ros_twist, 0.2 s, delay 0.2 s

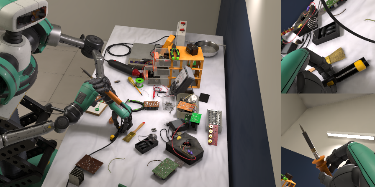R 490 -148 304, 48 81 -34, 16 30 94, 12, tips 22 39 122, 21 69 127, 4 63 127, -12 53 121, -27 57 109. L 552 -40 16, 1 0 -100, -95 31 -1, 14, tips 15 -30 124, 24 -59 126, 6 -60 125, -10 -40 59, -21 -40 54. Base. Camera 787 -1329 1181, -10 80 -59, 99 15 4

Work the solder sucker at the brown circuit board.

right_twist: {linear: {x: 0.000, y: 0.000, z: 0.000}, angular: {x: 0.00, y: 0.00, z: 0.00}}
right_gripper: {position: 0.000}
right_thumb: {thumb_x: 0.000, thumb_y: 0.000, thumb_z: 0.000}
right_index: {index_x: 0.000, index_y: 0.000, index_z: 0.000}
right_middle: {middle_x: 0.000, middle_y: 0.000, middle_z: 0.000}
right_ring: {ring_x: 0.000, ring_y: 0.000, ring_z: 0.000}
right_little: {little_x: 0.000, little_y: 0.000, little_z: 0.000}
left_twist: {linear: {x: 0.001, y: -0.001, z: 0.166}, angular: {x: 0.00, y: 0.00, z: 0.00}}
left_gripper: {position: 0.000}
left_thumb: {thumb_x: 0.000, thumb_y: 0.000, thumb_z: 0.000}
left_index: {index_x: 0.000, index_y: 0.000, index_z: 0.000}
left_middle: {middle_x: 0.000, middle_y: 0.000, middle_z: 0.000}
left_ring: {ring_x: -0.005, ring_y: -0.004, ring_z: -0.007}
left_little: {little_x: -0.001, little_y: -0.004, little_z: -0.009}
cmd_vel: {linear: {x: 0.000, y: 0.000}, angular: {z: 0.00}}
